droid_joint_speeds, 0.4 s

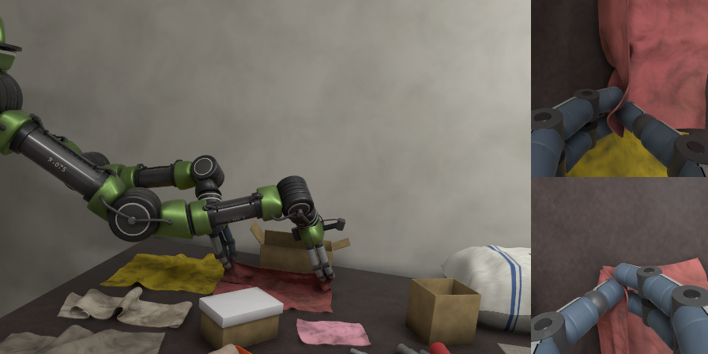R joints 25 49 57 39 -72 98, 796 -487 67, 36 -19 -91, -66 -75 -11, 0, tips 0 -5 146, 12 5 148, -12 7 148. L joints -43 55 46 35 -82 83, 607 -328 63, 33 -18 -93, -66 -74 -10, 0, tips 0 5 147, 12 -6 147, -12 -7 148. Torso joints 346. Camera 80 -1264 444, 54 83 -14, 84 -54 8

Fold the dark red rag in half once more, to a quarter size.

[0.25, -0.04, -0.15, 0.53, -0.09, -0.29, 1.00, 0.000, 0.000, 0.000, 0.000, 0.000, 0.000, 0.000, 0.000, 0.000, -0.25, 0.11, -0.30, -0.44, 0.22, 0.19, 1.00, 0.000, 0.000, 0.000, 0.000, 0.000, 0.000, 0.000, 0.000, 0.000, 0.000]
